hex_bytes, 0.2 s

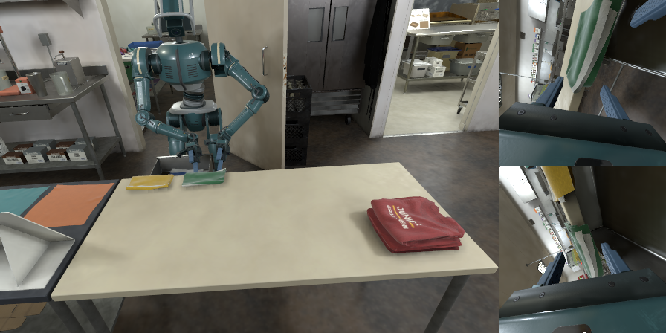R -312 720 1169, 16 21 -97, 9 97 23, 69. L -186 716 1177, -7 22 -97, -8 97 23, 70. Base. Camera 1524, -3 53 85, 100 5 0

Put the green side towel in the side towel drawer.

8088088C881C7FE8005EF7F080E8D781B8018025D8800800800
